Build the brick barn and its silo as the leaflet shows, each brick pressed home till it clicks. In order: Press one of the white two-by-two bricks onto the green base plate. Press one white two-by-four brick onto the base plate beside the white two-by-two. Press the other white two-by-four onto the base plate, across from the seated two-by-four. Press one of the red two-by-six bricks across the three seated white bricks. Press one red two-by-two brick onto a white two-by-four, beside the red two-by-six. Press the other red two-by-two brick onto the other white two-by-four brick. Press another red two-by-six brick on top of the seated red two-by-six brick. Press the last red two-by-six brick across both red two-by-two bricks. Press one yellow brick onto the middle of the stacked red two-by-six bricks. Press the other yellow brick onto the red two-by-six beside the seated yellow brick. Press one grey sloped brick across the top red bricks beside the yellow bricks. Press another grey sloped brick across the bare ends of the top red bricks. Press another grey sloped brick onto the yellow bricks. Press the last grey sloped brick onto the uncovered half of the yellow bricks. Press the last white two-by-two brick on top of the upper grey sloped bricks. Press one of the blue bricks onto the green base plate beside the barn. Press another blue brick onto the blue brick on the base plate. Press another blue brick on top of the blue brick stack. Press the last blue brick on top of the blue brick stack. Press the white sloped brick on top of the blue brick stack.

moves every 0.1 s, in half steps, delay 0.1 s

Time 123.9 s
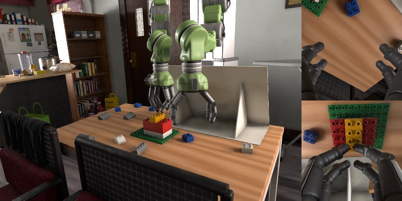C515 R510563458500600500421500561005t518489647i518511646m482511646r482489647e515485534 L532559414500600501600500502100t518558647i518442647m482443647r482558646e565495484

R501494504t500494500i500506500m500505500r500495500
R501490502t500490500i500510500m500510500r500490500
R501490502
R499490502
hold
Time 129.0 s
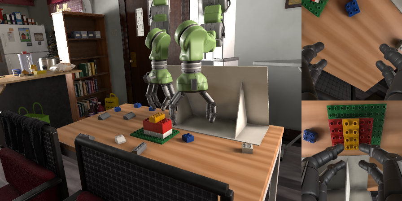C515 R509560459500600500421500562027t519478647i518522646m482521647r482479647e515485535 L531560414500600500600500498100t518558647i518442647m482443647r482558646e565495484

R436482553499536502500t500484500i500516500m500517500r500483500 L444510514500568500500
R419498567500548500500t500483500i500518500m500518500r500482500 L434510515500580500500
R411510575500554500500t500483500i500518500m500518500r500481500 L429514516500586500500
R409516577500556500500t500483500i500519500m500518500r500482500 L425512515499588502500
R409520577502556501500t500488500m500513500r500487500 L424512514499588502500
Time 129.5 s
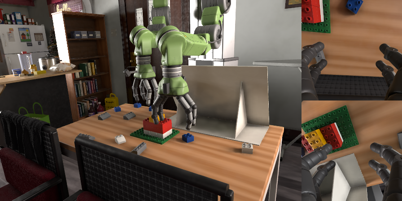C515 R491556473500600499448501585074t519454647i518544647m482544647r482455647e511488548 L516563417501600500579499438100t518558647i518442647m482443647r482558646e560497480

R409522575501558502500m500508499r500493499 L424512514499586502500
R409524575501558502500r500497499 L425512515500586500500
R409526575502558501500 L428514513500586500500
R409526575499556502500 L432516513501586502500
R409526575499556502500 L437522510501580502500
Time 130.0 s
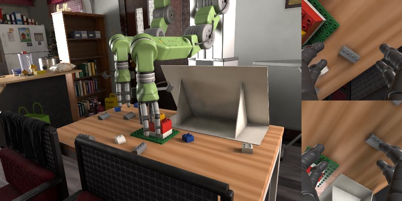C515 R466563493501600500500500600098t519443647i518557647m482558646r482443647e507491558 L495567420501600500508500400100t518558647i518442647m482443647r482558646e550496474

R413526574501554502500 L446530508499570502500
R421532568502548501500 L465534507499548502500
R433538556501540502500 L482534505499526502500
R456538538501526502500 L495522503
R478534519499512502500
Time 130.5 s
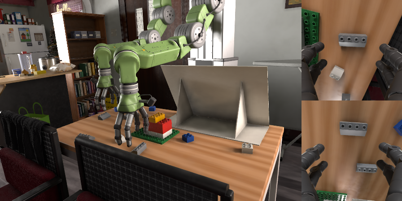C515 R443571511501600500545500589098t519443647i518557647m482558646r482442646e500493561 L483575422500600500456501410100t518558647i518442647m482443647r482558646e541494469

R492520508499504502500
L502498501500500500500
hold
hold
hold
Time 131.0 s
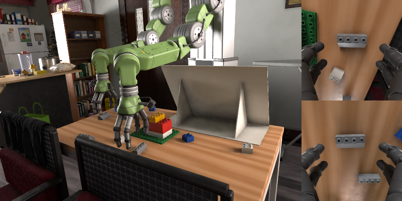C515 R440576513500600500550500586098t519443647i518557647m482558646r482442646e499494561 L483576422500600500455500411100t518558647i518442647m482443647r482558646e541494469

hold
R502498499 L501498502
hold
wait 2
L502506501t500491500i500505500m500506500r500494500
L502516501t500485500i500510500m500511500r500488500
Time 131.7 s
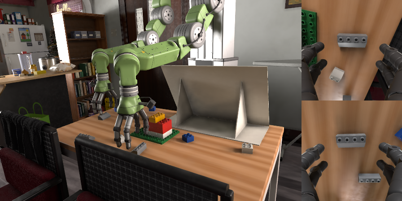C515 R440576513500600500550500586098t519443647i518557647m482558646r482442646e499494560 L483576422500600500455500411100t518558647i518442647m482443647r482558646e541494469

L502524501i500511500m500512500r500487500
L502528501t500494500i500511500m500512500r500487500
L502524501i500512500m500512500r500488500
L501518502t500498500i500512500m500512500r500488500
L501510502t500495500i500512500m500510500r500495500
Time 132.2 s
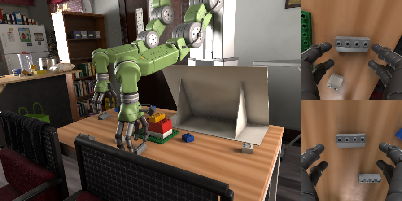C515 R440576513500600500550500586098t519443647i518557647m482558646r482442646e499494560 L483583422500600501455501411068t518544647i518459647m482461647r482538646e539494467

L501504502t500492500i500505500m500505500r500495500
Lt500497500i500501500m500501500r500499500
Lt500488498i500520496m500517496r500481496
Lt500475494i500538487m500535487r500465487
Lt500465489i500550477m500544479r500456479
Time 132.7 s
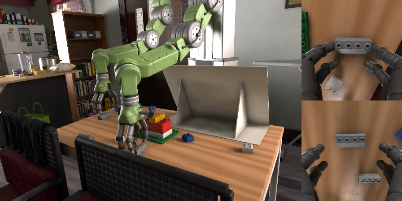C515 R440576513500600500550500586098t519443647i518557647m482558646r482442646e499494560 L483584422500600500455500411058t518539647i518465647m482476645r482524645e539494467

L502496501m500529485r500472485
L501480502t500460486i500553474m500520490r500480490
L501458504
L502432521498506499500
L505414543500512500500
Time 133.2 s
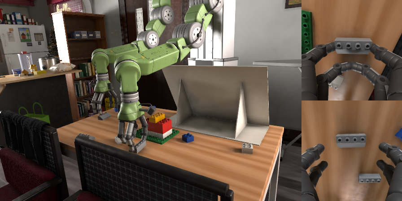C515 R440576513500600500550500586098t519443647i518557647m482558646r482442646e499494560 L483580422500600500455500411056t518538646i518466646m482495639r482505639e540495469

L510410569500518500500
L516416592500520500500
L528436609501514498500
L537462616502508499500
L538494610502508499500
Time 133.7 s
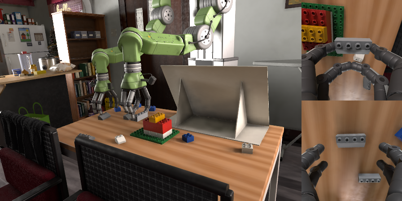C515 R440576513500600500550500586098t519443647i518557647m482558646r482442646e499494560 L487558445500600499443499418056t518538646i518466646m482495639r482505639e557497485

L535520592502508499500
L523536560502506499500
L511540528
L502526509
hold
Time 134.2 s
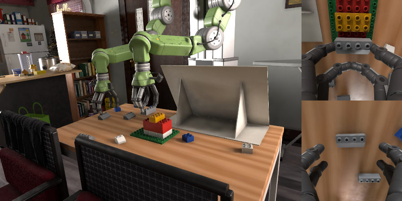C515 R440576513500600500550500586098t519443647i518557647m482558646r482442646e498494560 L493563462500600499439500421056t518538646i518466646m482495639r482505639e565498490

L502500501
hold
hold
hold
R502500501 L507504496
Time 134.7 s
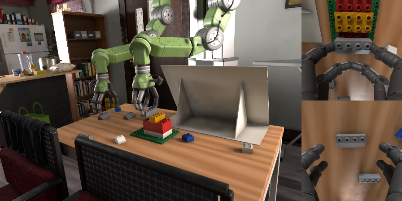C515 R440576513500600500550500586098t519443647i518557647m482558646r482442646e499494560 L493564462500600500439500421056t518538646i518466646m482495639r482505639e565498490

L512508493
L512508493
L507506496
L504506499
L504506501
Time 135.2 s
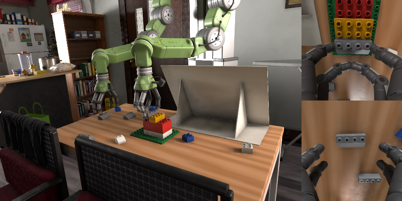C515 R440576513500600500550500586098t519443647i518557647m482558646r482442646e499494560 L495566460500600500439500421056t518538646i518466646m482495639r482505639e566499490

L504512501
L504520501502500501500
L506524502
L508530502
L510534503504500499500
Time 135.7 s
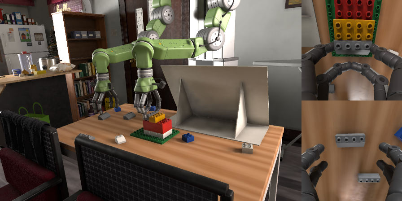C515 R441576513500600499550501586098t519443647i518557647m482558646r482442646e499494560 L495568460500600500439500421056t518537646i518465646m482495639r482505639e566499490

L509536505
L511536505i500553476m500520487r500480488
hold
hold
L507518504504500499500
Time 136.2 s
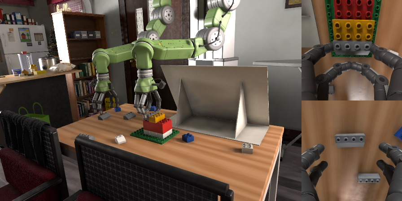C515 R441576513500600499550501586098t519443647i518557647m482558646r482442646e498494560 L495568460500600499439499421056t518536645i518464645m482495639r482505639e565499490

L503504503502500501500
L502502501
L502498501
L501492502
L501486504
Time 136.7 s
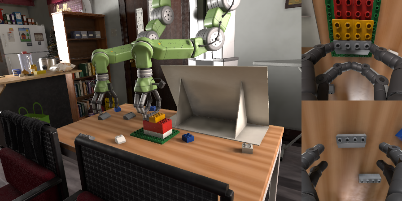C515 R440576513500600500550500586098t519443647i518557647m482558646r482442646e498494560 L495567460500600500439500421056t518537645i518464646m482495639r482505639e566499490

L501488502
hold
hold
hold
L500502500
L501506498
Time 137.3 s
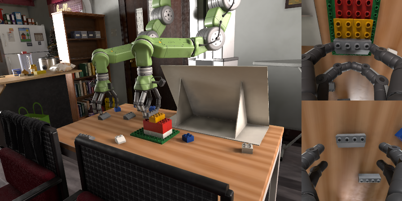C515 R440576513500600500550500586098t519443647i518557647m482558646r482442646e499494560 L495566460500600500439500421056t518537645i518464646m482495639r482505639e566499490

L502506499
L502506501
L503512503
L504520501
L506524502502500499500
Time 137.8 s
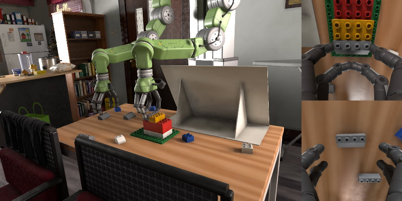C515 R440576513500600500550500586098t519443647i518557647m482558646r482442646e499494560 L495568460500600500439500421056t518536645i518464646m482495639r482505639e566499490

L507528504
L507530504504500499500
L509530505
hold
hold
R499508498t500505500i500498500m500497500r500503500 L508518502t500472492i500543485m500516491r500484491
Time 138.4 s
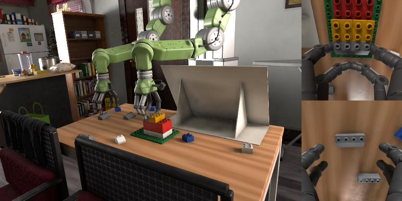C515 R441576513500600499550501586098t519443647i518557647m482558646r482442646e498494560 L495569460500600500439500421056t518536645i518464645m482495639r482505639e565499490

R497516497t500510500i500492500m500491500r500509500 L504508501502500501500t500490498i500516498m500506497r500494497
R497524497t500512500i500488500m500487500r500513500 L502504501t500501500i500500501m500499500r500501500
R500528500i500488500m500487500r500513500 L502500501i500499500
R502526501i500488500m500487500r500512500 L501498502t500501500m500499500r500501500
R501520502t500503500i500488500m500488500r500512500 L501494502t500502500i500499500m500499500r500502500
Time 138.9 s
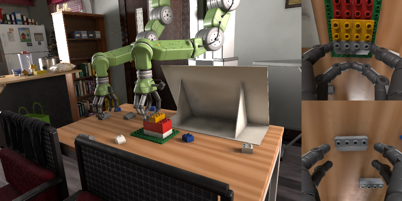C515 R440582513500600500550500586074t519455647i518545647m482544646r482456646e497495559 L495569460501600501439501421061t518538645i518461646m482493640r482507640e565499490

R501510502t500504500i500488500m500489500r500511500 L503480503t500506500i500496500m500492502r500508502
R501504502t500507500i500495500m500495500r500505500 L502468501t500512501i500489500m500476505r500524505
R502500501t500510500i500499500m500496500r500504500e498498499 L500476500t500515501i500485500m500464506r500536506e500504500
Rt500512498i500482496m500483496r500517496e497494497 L502492501t500516501i500483500m500463504r500536504
Rt500523494i500461487m500466488r500534488 Lt500513500i500486500m500472501r500528501
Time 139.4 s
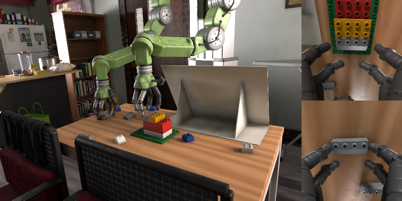C515 R440584513500600500550500586060t519461647i518537647m482532646r482468646e496494559 L495564460500600501439501421089t518553646i518449646m482465646r482535646e566499490

Rt500533489i500448476m500457479r500543479 Lt500506500i500493500m500484500r500516500
Rm500471485r500529485 L501500502498500499500t500501500i500499500m500492500r500508500
Rt500535489i500452479m500485494r500515494 Lt501497500i500503500
R502496501t500534490m500486495 L502496501t501496500
R502480501t500537487i500448475m500481490r500519490 L500482500t500497500
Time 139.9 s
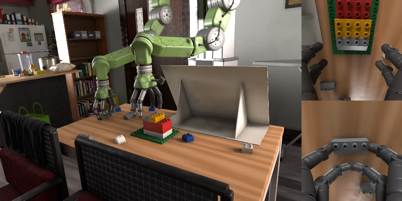C515 R440584513500600500550500586056t519461646i518534646m482505639r482495639e496494559 L495564460500600500439500421103t518560647i518441646m482443647r482557647e566499490

R502460501500504500500t500538487i500447474m500480488r500520488 L493464502500502500500
R510440494500522500500 L469444506500510500500
R517426484500542500500 L443432511500516500500
R523424477501552498500 L424430512500520500500
R526428474501554498500 L419438509500522500500
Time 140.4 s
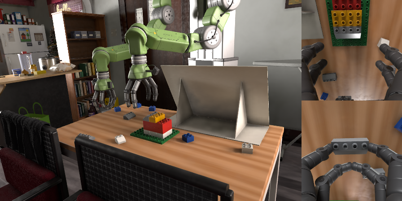C515 R442572511499600499563501577056t519462646i518534646m482505639r482495639e500493561 L488553461500600500434500425100t518558647i518442646m482443647r482557647e560496488

R523446475500544500500 L431454508500520500500
R519464482500530500500 L452470508500516500500
R510480492501516498500 L478484504
L495492503
R502498501
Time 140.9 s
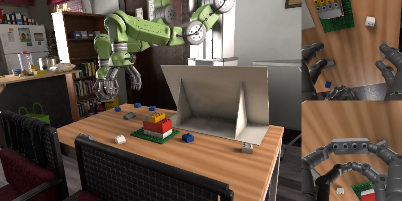C515 R447559506500600500586500552056t519462646i518534646m482505639r482495639e502491560 L472542463501600500423500436100t518558647i518442646m482443647r482557647e545492485

hold
R502500501
hold
B500500503
B500498511
B500495524
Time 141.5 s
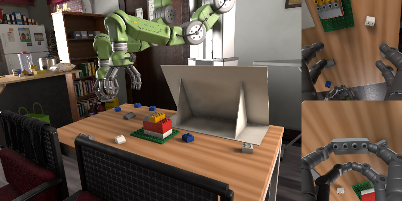C515 R447559506500600500586500552056t519462646i518534646m482505639r482495639e502491560 L473542463500600500424500436100t518558647i518442646m482443647r482557647e546492485

B501492538
B501490549
B501488559
B501487567
B502486572
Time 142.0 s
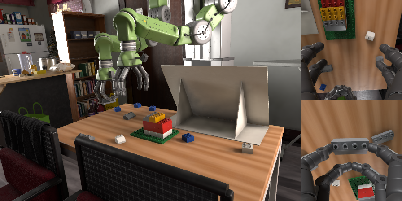C515 R451559492500600500577500564056t519462646i518534646m482505639r482495639e497491554 L483542454500600500434500425100t518558647i518442646m482443647r482557647e552492486

B502486575
B502485575
B502486572
B501487567
B501489559
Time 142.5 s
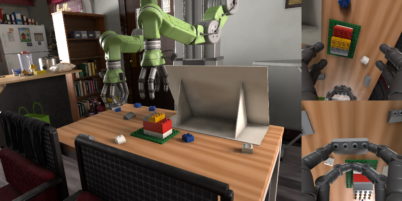C515 R466559468500600500554500584056t519462646i518534646m482505639r482495639e491491540 L508542441500600500460500408100t518558647i518442646m482443647r482557647e565492493

B501490550
B501492539
B500495527
B500498513
hold
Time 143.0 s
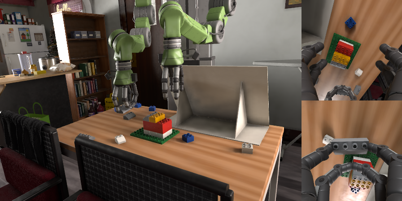C515 R476559459500600500541500591056t519462646i518534646m482505639r482495639e490491534 L521542438500600500474500404100t518558647i518442646m482443647r482557647e569492497

hold
R519494497500502500500 L516498494500494500500
R540490490500504500500 L533498484500488500500
R568486479500508500500 L557500474500480500500
R593486471500514500500 L576500463500472500500
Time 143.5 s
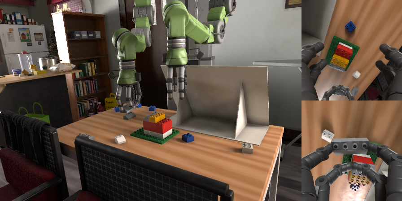C515 R480558457500600500542500591056t519462646i518534646m482505639r482495639e491491534 L525542436500600500478500402100t518558647i518442646m482443647r482557647e570492497

R608490463500520500500 L593500455500466500500
R614498456500524500500 L601498449500462500500
R610510455498522499500 L596498452498464499500
R595524462498516499500 L584498459498470499500
R562534478499510498500 L562500469498478499500
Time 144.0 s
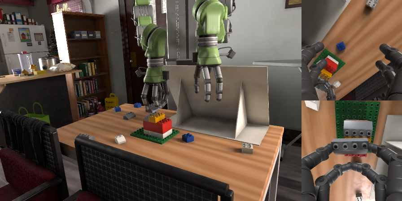C515 R508558447499600500558500582056t519462646i518534646m482505639r482495639e499490524 L549542424499600500509500400100t518558647i518442646m482443647r482557647e576492495

R527536493 L540498482499484498500
R506524502 L520498495
R497508503 L504496501
L499498502500500500500
R499500502500500500500 L499498502
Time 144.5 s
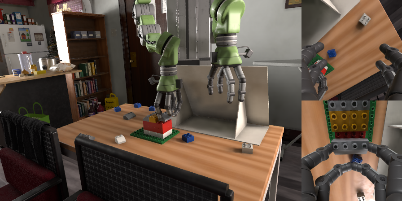C515 R517565444500600500561500579056t519462646i518534646m482505639r482495639e502489519 L559542419500600500521500402100t518558647i518442646m482443647r482557647e578491493

R499500502
hold
R494500507
R489504511
R486506513
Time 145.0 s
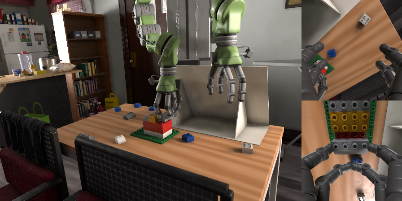C515 R516565444500600500561500579056t519462646i518534646m482505639r482495639e502490519 L560542419500600500522500402100t518558647i518442646m482443647r482557647e578491493

R491506510
R495506505
R497506503
R499514504
R498522506
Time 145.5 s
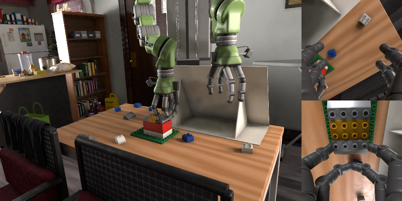C515 R514567446500600500561500579056t519462646i518534646m482505639r482495639e501491521 L559542419500600500521500402100t518558647i518442646m482443647r482557647e578491493

R500524508
R499532510502500499500
R497536512
R497534512
R498534514
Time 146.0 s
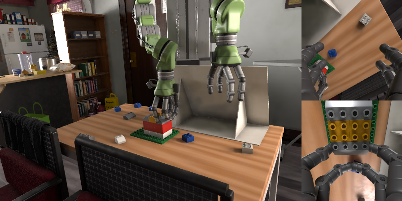C515 R514569446499600500561500579056t519462646i518534646m482505639r482495639e501490519 L559542419500600500521500402100t518558647i518442646m482443647r482557647e578491493

R498534514501500496500
hold
Rt499539488i500448477
R497530512t500530492i500459485m500484491r500516491
R498520508t500510499i500484498m500494498r500506498
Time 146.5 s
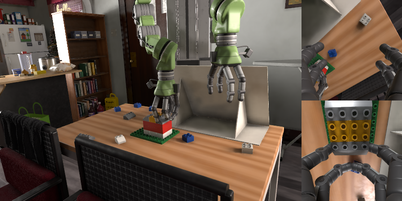C515 R514569446499600500562501579056t519461646i518534645m482505639r482495639e501491520 L559542419500600500521500402100t518558647i518442646m482443647r482557647e578491493

R499508504501500498500t500499500i500500501m500501500r500499500 L499498498
R499504502t500499500
R499500502t500499500i500501500m500501499r500499499 L497498503
R499494502t500498500i500501500m500502500r500498500 L488500513500504500500
R501490504t500495500i500504500m500508502r500492502 L477502525500508500500
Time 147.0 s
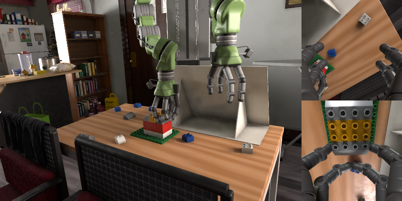C515 R514569445500600500562500579062t519459646i518537646m482507640r482493640e501491520 L559542419500600500521500402100t518558647i518442646m482443647r482557647e578491493

R501476504t500489500i500511500m500524505r500476505 L463506538500512500500
R494462507t500486501i500515500m500536506r500464506 L449508548500518500500
R467456522500498500500t500484501i500517500m500537504r500463504 L436510559500522500500
R435464542t500487500i500513500m500528501r500472501 L426512567500526500500
R409480558500496500500t500494500i500507500m500516500r500484500 L420516572500528500500
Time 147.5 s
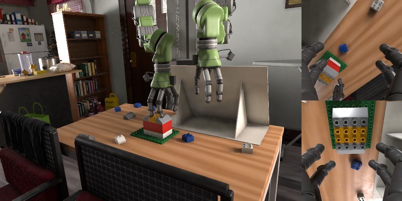C515 R507560450500600500561500579102t519438647i518556646m482550647r482450647e498491527 L544545432500600500503500400100t518558647i518442646m482443647r482557647e577493501

R396494569500494500500t499500500i500502500 L420520572500526500500
R391504572502494501500t500503500m500503500r500497500 L424522573499524502500
R392508570502496501500t500504500 L428526574501524502500
R394510570501496502500t500504500 L432526575502522501500
R396510571501496502500 L434524575502520501500
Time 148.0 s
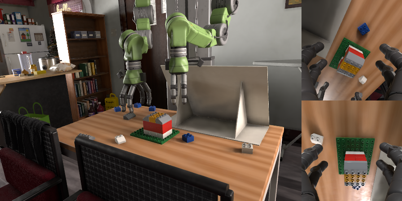C515 R482560466501600500558500582102t519440646i518558646m482557647r482443647e492494541 L525550450501600500481500402100t518558647i518442646m482443647r482557647e576494507

R398508572501496502500t500501500 L435524578501516502500
R398508572 L435524578499514502500e489510509
R398506572501498502500e498494522 L433524577499514502500e484510506
R399506572 L433522577501512502500e477504502
R399504572 L431522577501512502500e469498500
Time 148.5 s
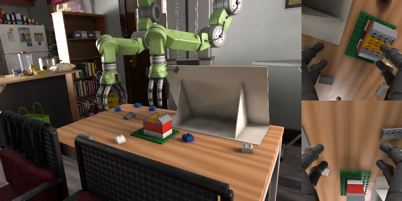C515 R454562484500600500555500583100t519442646i518558646m482557647r482443647e491494551 L506557470501600499467499406100t518558647i518442646m482443647r482557647e573496509

R401504575 L431524577502512501500e463498500
R402500577501502502500 L431522577502510501500e456498502
R405498582 L429520576501510502500e451496503
R415494591502506501500 L429522576501510502500e446494506
R426490598502508501500 L429524576501510502500
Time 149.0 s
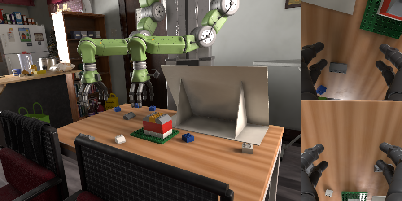C515 R425562507501600500557500582100t519442646i518558646m482557647r482443647e488493552 L485564493501600500457500410100t518558647i518442646m482443647r482557647e559495510

R444486599501510502500 L432526575500510500500
R463486596501512502500 L434528573499510502500
R478488575501510502500 L443532563501510502500
R486490552502506501500 L455534550501508502500
R495494526502504501500 L471530531
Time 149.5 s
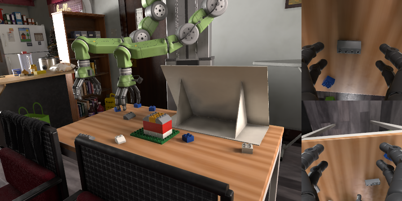C515 R415559527500600499564501577100t519442646i518558646m482557647r482443647e488492554 L469572510501600499449500414100t518558647i518442646m482443647r482557647e545492514

R500498508 L486526515
L496516505
hold
hold
R502498501 L502498501
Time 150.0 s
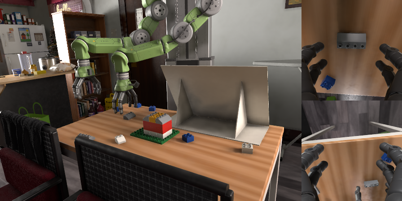C515 R414559529500600500565500576100t519442646i518558646m482557647r482443647e488492555 L466576513500600500448500414100t518558647i518442646m482443647r482557647e539490515

hold
hold
L502500499
R502498499
L504498499
hold
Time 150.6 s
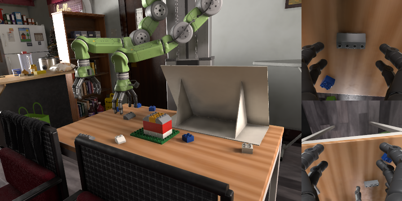C515 R414559529500600500565500576100t519442646i518558646m482557647r482443647e487492554 L466576513500600500449500414100t518558647i518442646m482443647r482557647e539490515

hold
hold
L501506502t500495500i500506500m500505500r500494500
L501514504t500489500i500512500m500510500r500489500
L501522504t500489500i500513500m500511500r500488500
L499526504t500492500i500513500m500511500r500488500
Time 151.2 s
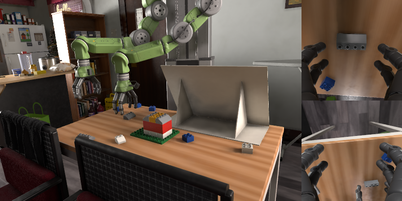C515 R414559529500600500565500576100t519442646i518558646m482557647r482443647e487492554 L466579513500600500449500414084t518550647i518450646m482449647r482550647e538489515

L503526503t500496500i500512500m500511500r500488500
L502518501t500496500i500512500m500512500r500488500
L502510501t500494500i500506500m500512500r500490500
L502504501t500492500i500505500m500505500r500495500
Lt501500500i500501500r500499500
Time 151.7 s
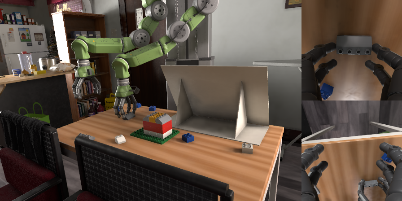C515 R414559529500600500565500576100t519442646i518558646m482557647r482443647e487492554 L465584513500600500449500414062t518543647i518465646m482465647r482534647e535488515

L504500501t500488499i500520496m500517496r500483496
Lt500474494i500538487m500535487r500465487
Lt500463489i500548478m500544478r500456478
R502498499500498500500 L502496501t500464489m500529485r500471485
R506500487500490500500 L502478499500498500500t500460486i500551475m500520490r500480490
